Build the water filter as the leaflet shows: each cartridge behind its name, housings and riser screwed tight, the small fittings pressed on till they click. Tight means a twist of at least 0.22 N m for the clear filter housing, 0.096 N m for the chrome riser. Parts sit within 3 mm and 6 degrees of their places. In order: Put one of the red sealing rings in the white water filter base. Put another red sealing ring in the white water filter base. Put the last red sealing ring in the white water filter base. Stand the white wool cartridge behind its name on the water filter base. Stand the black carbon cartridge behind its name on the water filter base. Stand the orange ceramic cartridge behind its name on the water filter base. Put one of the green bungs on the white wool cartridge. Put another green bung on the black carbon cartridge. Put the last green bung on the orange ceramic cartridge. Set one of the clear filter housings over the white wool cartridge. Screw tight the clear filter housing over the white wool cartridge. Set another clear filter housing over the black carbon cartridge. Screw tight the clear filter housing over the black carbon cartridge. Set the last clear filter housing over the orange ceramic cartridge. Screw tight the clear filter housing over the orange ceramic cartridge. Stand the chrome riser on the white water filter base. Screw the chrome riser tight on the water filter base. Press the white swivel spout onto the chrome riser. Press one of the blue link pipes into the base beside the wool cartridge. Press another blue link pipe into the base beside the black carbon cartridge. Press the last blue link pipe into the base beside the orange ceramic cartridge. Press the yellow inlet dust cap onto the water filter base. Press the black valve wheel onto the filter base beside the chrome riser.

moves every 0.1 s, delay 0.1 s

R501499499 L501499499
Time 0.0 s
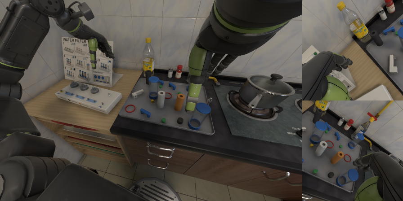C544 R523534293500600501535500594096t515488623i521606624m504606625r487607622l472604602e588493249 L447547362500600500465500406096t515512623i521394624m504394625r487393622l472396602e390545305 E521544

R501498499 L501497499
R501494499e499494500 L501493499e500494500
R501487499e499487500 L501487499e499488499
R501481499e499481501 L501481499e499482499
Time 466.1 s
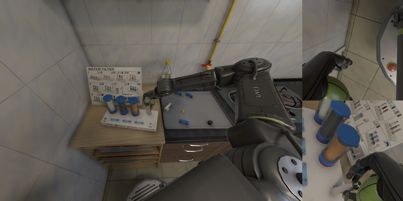C545 R497620358500600499430501571022t515529624i524565625m506566626r490539565l478539559e584546326 L439740204553561441570429489096t515512623i521394624m504394625r487393622l472396602e406621221 E475545

Rr500501501
hold
Rt500505500i500495500m500494500
R501498500501501500500
R502498500501503500500t500505500i500495500m500494500
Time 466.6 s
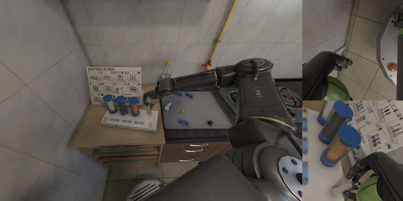C545 R498620358500600499430501571017t515531624i524563626m506563626r490540566l478539559e585546326 L438740204553561441570429489096t515512623i521394624m504394625r487393622l472396602e406621221 E475545

R501499499500505500500t499500500i500495500m500499499
R500499499500507500500i500495500
R500499499500512500500i500494500
R500499499500518500500t500501500i500497500
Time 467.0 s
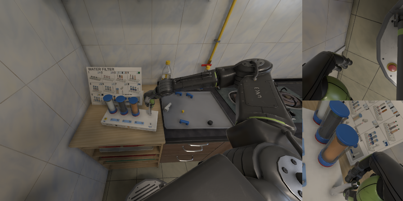C545 R498620358500600499436500577013t515532625i524557626m506562626r490540566l478539559e584547326 L439740204553561441570429489096t515512623i521394624m504394625r487393622l472396602e406621221 E475545

R499499499500527500500t501511497i499496498m500494498r500500499l501500499e483500508
R499499499501534499500t502517495i498493497m499492497r500500497l501500497
R499499499501536499500t502518494i498493496m499490496
R499498500501537500500t502518494i498492497r500500497l501500497e468501512
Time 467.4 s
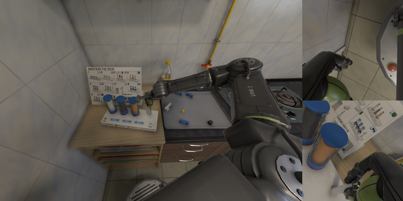C545 R498620358500600499474501596009t515535624i524555625m506562625r490540564l479539557e575548330 L439739204553561441570429489096t515512623i521394624m504394625r487393622l472396602e406621221 E475545

R500498501501537500500m500488495r500500497
R500498500501536500500l500500498
R500498500500527500500t502519493m499487495r500500497l500500498e474502506
R500498499500518499500t502518494m499488495l500500498
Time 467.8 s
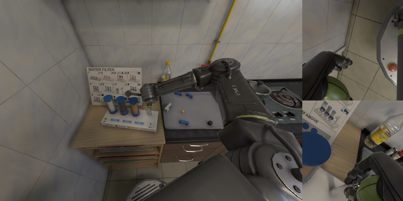C545 R498621359499600500521500598007t515535624i524553625m507561626r490540561l479539555e565550333 L439740204553561441570429489096t515512623i521394624m504394625r487393622l472396602e407622221 E475545

R500498499500513499500r500501497l500501498
R500498499500512500500l500501498
R500498499500512500500
R500498499500513500500i499495498m500487494r499501499l500501499
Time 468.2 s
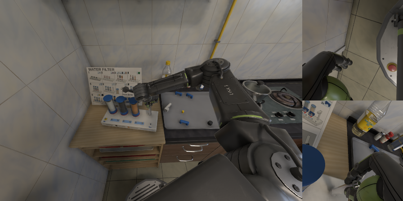C545 R497621359500600499545501589007t515536624i524553625m506562626r490541557l479540552e558550335 L439740204553561441570429489096t515512623i521394624m504394625r487393622l472396602e407622221 E475545

R500498499500515500500
R500498499501517500500t502520492i498494497m499486493r500501499l500501499e486501501
R500498499501512500500t501517494i498495498m499487494r500502499
Rt502520492i498494498m499485493
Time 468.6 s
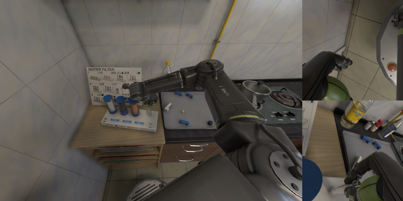C545 R497620359500600500564500577007t515536624i524553624m506562626r490542556l478542551e553550335 L439739204553561441570429489096t515512623i521394624m504394625r487393622l472396602e406621221 E475545

Rt502518493m499486493
Rt502520492i498493497m499484493
R500498499500499500500t502517494i499494498m499487495
R500498498500494500500t501506498i500498499m500496498
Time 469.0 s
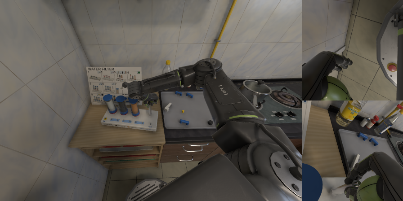C545 R498620359500600500565500576007t515536624i523553625m507562626r490543556l478542551e553550335 L439739204553561441570429489096t515512623i521394624m504394625r487393622l472396602e406621221 E475545

R500498498500488500500t500499500i500501500m500501500
R500499498500477500500t500497500i500503500m500503500
R501499498499466500500t499495500i500505500m500504500
R502500498499457500500t500493500i500511500m500505499r500498504l500498504e538493493
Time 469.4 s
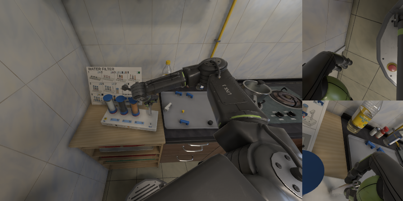C545 R497620359500600500543500590012t515534624i524556625m506565626r490543556l478542551e557550335 L439739204553561441570429489096t515512623i521394624m504394625r487393622l472396602e406621221 E475545

R502500498499451501500t500495500i500509500m500502499r500499504l500499503
R502499498499449501500m500498499r500498507l501498505e546496486
R503500498499449501500m500497500l500500503
R503499499500452501500r500499505l500500503
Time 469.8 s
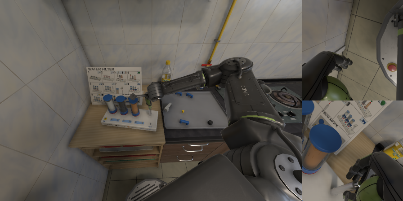C545 R497620358500600499473501596023t515528624i524565625m506567625r490541562l478540556e574548331 L439739204553561441570429489096t515512623i521394624m504394625r487393622l472396602e406621221 E475545

R503500499500455501500r500500502l500500502e523492488
R502498500500461501500r500500502
R501498501500467501500l501500501
R501499500500479501500l501500501
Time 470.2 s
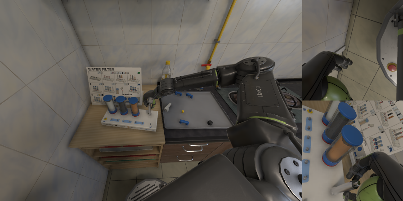C545 R498621358500600500418500557023t515528624i524565625m506566625r490540566l478540558e585545325 L438740205553561441570429489096t515512623i521394624m504394625r487393622l472396602e406621221 E475545

R501498500500491500500
R501498499500498500500l500499501
R500499499
Rm500498500
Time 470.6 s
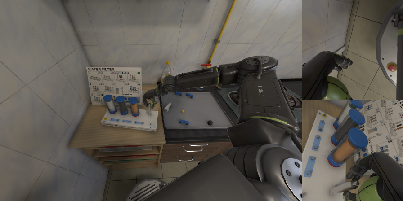C545 R498621358500600500414500550023t515528624i524565625m506566625r490540566l479539559e586544325 L439740204553561441570429489096t515512623i521394624m504394625r487393622l472396602e406621221 E475545

Rt500504500i500496500m500495500
R499499498500502500500m500495500
R499499498500504500500t500504500i500496500m500494500
R499499498500507500500t500504500i500496500m500499499
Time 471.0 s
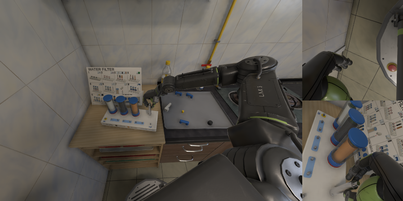C545 R498621358500600500415500553015t515531624i524562625m506561626r490540566l479539559e586544325 L439740204553561441570429489096t515512623i521394624m504394625r487393622l472396602e406621221 E475545

R499499498500511500500t500499500i500496500m500500499
R499499498500516500500i500496500
R499499498500524499500i500496500
R499500499500532499500i500496500
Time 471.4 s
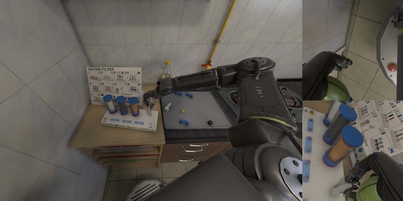C545 R498621358500600499431501572014t515531624i524557625m507562626r490540566l479539559e584546326 L438740204553561441570429489096t515512623i521394624m504394625r487393622l472396602e406621221 E475545

R499499499501537500500i500495500m500499500
R499499499501539500500i500495500e476502511
R499499499501539500500t501506499i499498499m500496499
R499499500501539500500t502516495i498495497m499491496r500500497l500501498
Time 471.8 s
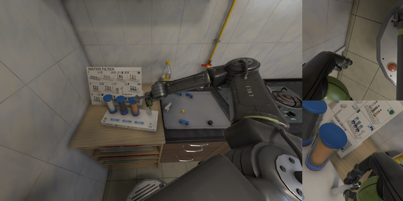C545 R497620358500600500479500598011t515532624i524552625m507563626r490540566l479539559e575547330 L439739204553561441570429489096t515512623i521394624m504394625r487393622l472396602e405621221 E475545

R499498500500539500500t503524491i497491495m499487494l501500497e464499511
R500498500500539499500t502522491m499486493r500500497l501501497
R500498500501539499500i498493497m499484493r500500497l501501498
R501498499501538500500i498493497r500500497l501500498
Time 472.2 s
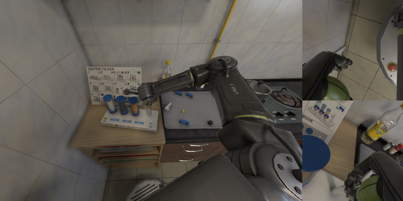C545 R497621358500600500537500593003t516538623i522548623m506563626r490540562l479540556e560549334 L439739204553561441570429489096t515512623i521394624m504394625r487393622l472396602e406621221 E475545

R501498499500534500500m499483493r500500497l500500498e472505504
R501498498500527500500r500500497l500500498
R501498498500517500500i499492497m499482492l500500498
R501498497500507500500r500501497l500501498
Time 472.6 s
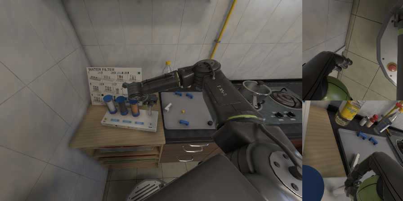C545 R497621359500600500570500571002t516538622i522548623m506563626r490540559l479540553e552552335 L439740204553561441570429489096t515512623i521394624m504394625r487393622l472396602e407622221 E475545

hold
Rt500520492l500501499
R500499499500500500500m500482491r499501499l500501499 L500497499
hold
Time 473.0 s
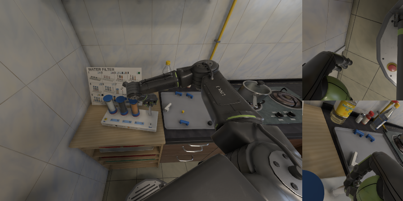C545 R497621359500600501572500570001t517539623i524547623m505563626r490541557l478541552e551552335 L439740204553561441570429489096t515512623i521394624m504394625r487393622l472396602e406621221 E475545

R501498498
Rt499520492m501481492r500502499
L500499500
Rt499511496i498496498m501489496r500501500
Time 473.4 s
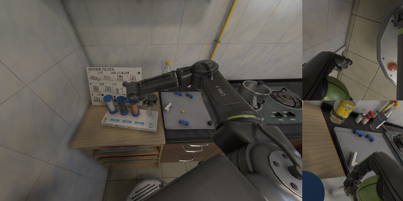C545 R497621359500600501572500570002t517539623i524547623m505563627r490543556l478542551e551552335 L439740204553561441570429489096t515512623i521394624m504394625r487393622l472396602e406621221 E475545

R500497497499499500500t500501499i500499500m499499499r500499500
R500496497t500498500i500502500m498502499
Rt500496500i501504500m499503499r500499500
Rt499491500i502513500m499507499r500499502l500499501
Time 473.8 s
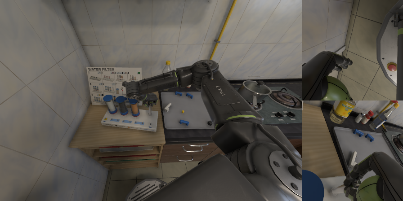C545 R497621359500600500572500570006t517537623i524549624m504566627r490542556l478542551e551552335 L439740204553561441570429489096t515512623i521394624m504394625r487393622l472396602e406621221 E475545

Rt499491501i502519501m501508499r500499504l500498504
Rt499493501i501521501m502505499l500499503
Rt499496501i498511501m502497500r500499506l501499505
Ri498501501m501495500l501499504
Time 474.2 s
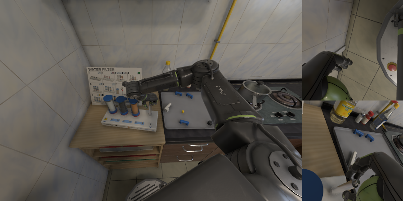C545 R497621359500600500571500570030t516527624i525572625m506572625r490540561l478540555e551552336 L439740204553561441570429489096t515512623i521394624m504394625r487393622l472396602e406621221 E475545

Rr500500504l501499504
R501499499500497500500t500499500r500500502
R501499499500492500500r500500502
R501499499499483500500
